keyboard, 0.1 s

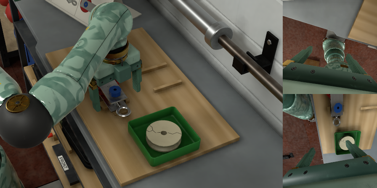R -46 742 818, 4 100 2, 82 -5 57, 100. L -379 708 1252, 0 100 0, 50 0 -86, 110. Camera 909, 1 67 74, 100 -2 0

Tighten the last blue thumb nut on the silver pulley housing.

-
